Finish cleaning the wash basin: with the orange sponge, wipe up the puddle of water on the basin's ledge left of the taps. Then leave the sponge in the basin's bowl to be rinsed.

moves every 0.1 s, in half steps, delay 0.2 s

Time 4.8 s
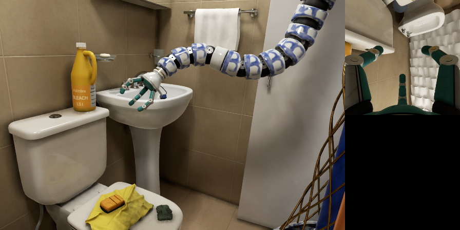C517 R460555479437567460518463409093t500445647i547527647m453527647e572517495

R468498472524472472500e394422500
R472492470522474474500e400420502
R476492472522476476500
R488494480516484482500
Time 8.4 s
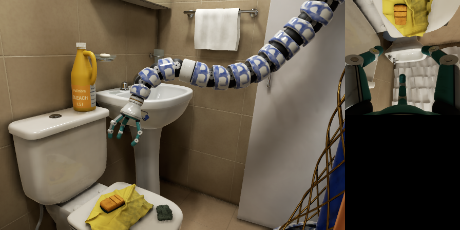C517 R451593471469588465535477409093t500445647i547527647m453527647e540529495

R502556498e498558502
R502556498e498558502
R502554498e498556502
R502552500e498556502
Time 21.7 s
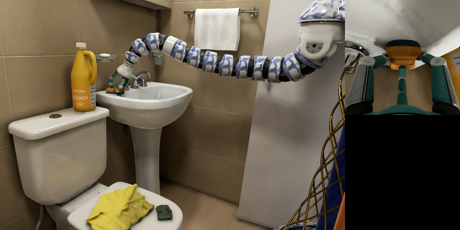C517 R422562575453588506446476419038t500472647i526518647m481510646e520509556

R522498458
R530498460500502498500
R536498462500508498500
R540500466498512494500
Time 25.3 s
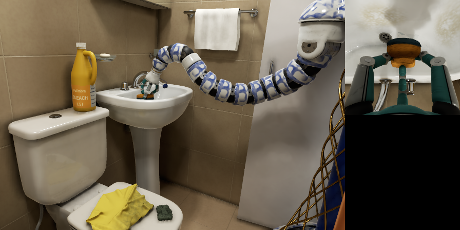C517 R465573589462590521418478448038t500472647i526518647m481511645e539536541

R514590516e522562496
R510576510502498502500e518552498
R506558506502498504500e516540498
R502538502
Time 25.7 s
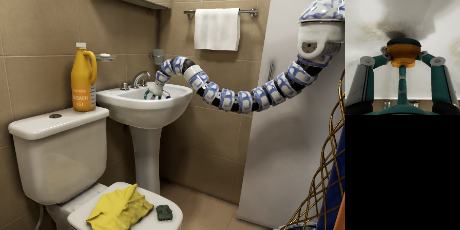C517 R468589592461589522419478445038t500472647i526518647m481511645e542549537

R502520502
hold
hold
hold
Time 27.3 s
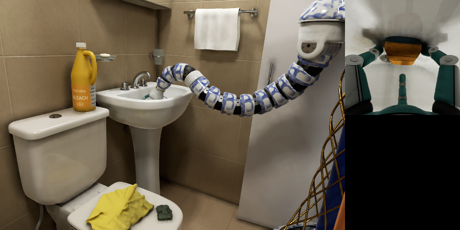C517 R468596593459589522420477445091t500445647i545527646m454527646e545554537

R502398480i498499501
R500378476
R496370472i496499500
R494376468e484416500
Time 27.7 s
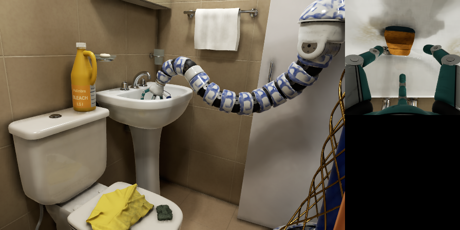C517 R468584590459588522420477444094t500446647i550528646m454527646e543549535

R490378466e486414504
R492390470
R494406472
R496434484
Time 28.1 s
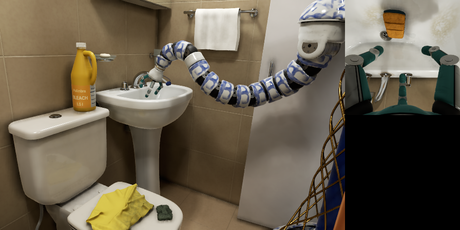C517 R467563585459588522420477445092t500446647i547527646m454527646e540535534

R498464490
hold
hold
hold
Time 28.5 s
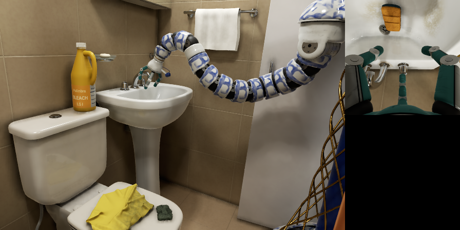C517 R466552583459589522420477445092t500446647i547527646m454527646e538526534

hold
hold
hold
hold
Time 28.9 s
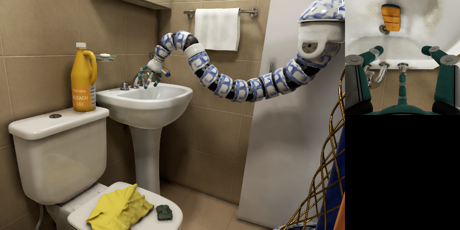C517 R466552583459589522420477445092t500446647i547527646m454527646e538526534

hold
hold
hold
hold
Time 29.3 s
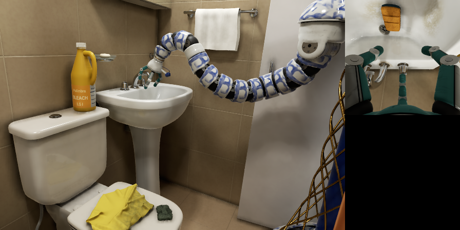C517 R466552583459589522420477445092t500446647i547527646m454527646e538526534

hold
hold
hold
hold
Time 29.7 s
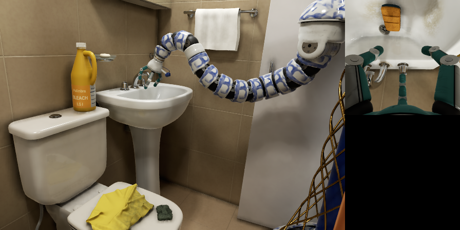C517 R466552583459589522420477445092t500446647i547527646m454527646e538526534

hold
hold
hold
hold
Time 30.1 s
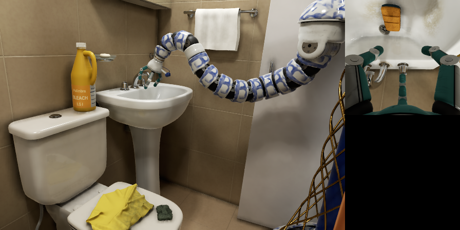C517 R466552583459589522420477445092t500446647i547527646m454527646e538526534

done
